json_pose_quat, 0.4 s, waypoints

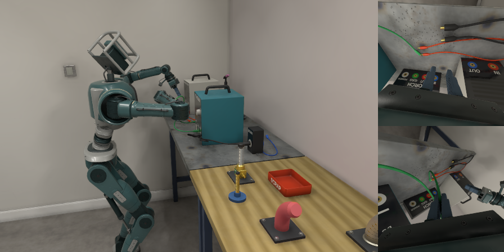R 391 117 1048, 49 72 -48, -58 69 44, 5. L 481 400 1062, 41 -10 -91, 21 98 -2, 26. Base. Camera 93 -1645 1487, 21 93 -30, 97 -23 -3
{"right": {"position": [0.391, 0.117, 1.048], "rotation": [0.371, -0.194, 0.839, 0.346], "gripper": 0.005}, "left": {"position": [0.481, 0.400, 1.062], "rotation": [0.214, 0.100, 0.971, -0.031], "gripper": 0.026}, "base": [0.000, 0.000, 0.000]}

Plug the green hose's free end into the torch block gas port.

{"right": {"position": [0.355, 0.097, 0.975], "rotation": [0.423, -0.191, 0.794, 0.393], "gripper": 0.000}, "left": {"position": [0.481, 0.399, 1.063]}}
